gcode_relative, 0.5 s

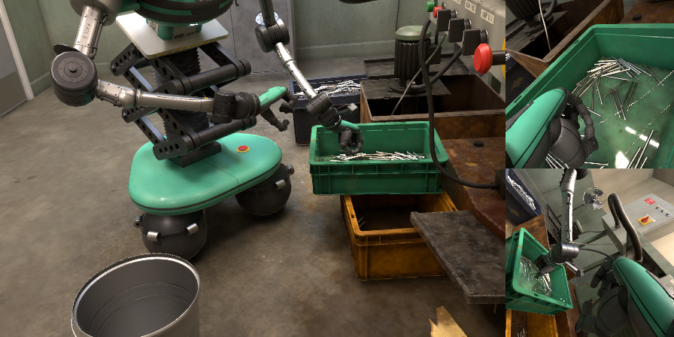R 432 61 486, 30 62 -73, -33 78 53, 13, tips 17 27 106, 17 67 108, 7 44 74, -10 40 65, -21 39 59. L 401 340 260, 26 -1 -97, 17 -98 6, 0, tips 17 -39 105, 20 -51 107, 6 -45 64, -10 -42 57, -22 -41 52. Camera 1310 -720 952, -72 52 -46, 62 77 -10

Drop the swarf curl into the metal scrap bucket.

T1 G91 G1 X-19.4 Y104.1 Z-10.0 A3.0 B2.4 C5.5 S13.0
T2 G91 G1 X-20.0 Y-14.5 Z51.8 A-4.2 B-15.2 C-1.4 S0.6
T2 M100 (thumb) 1.1 -1.0 1.1
T2 M100 (index) -0.4 1.0 0.0
T2 M100 (ring) -0.9 -1.1 0.0
